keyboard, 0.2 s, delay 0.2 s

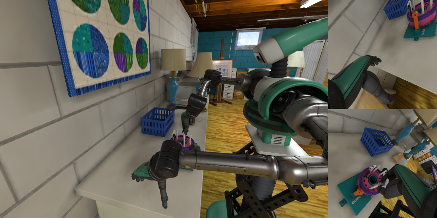R 108 368 688, 1 100 2, -12 -2 99, 1, tips 16 36 124, 16 58 125, 7 45 62, -10 42 56, -22 42 51. L -36 412 370, -1 100 -1, 56 -1 -83, 96, tips 15 17 120, 21 -111 122, 4 -112 123, -12 -112 118, -28 -109 99. Base. Camera 548, 0 34 94, 100 1 0

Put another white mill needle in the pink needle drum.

R> x1
